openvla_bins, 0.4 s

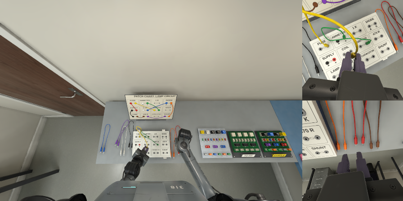R 229 374 814, 4 71 70, 100 -9 4, 20. L -39 360 746, 30 -8 95, 81 55 -20, 10. Base. Head 0 69. Camera 1015, 0 -36 -93

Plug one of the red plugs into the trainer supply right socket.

141 148 173 94 135 143 55 169 141 182 152 135 106 0 128 128 128 128 128
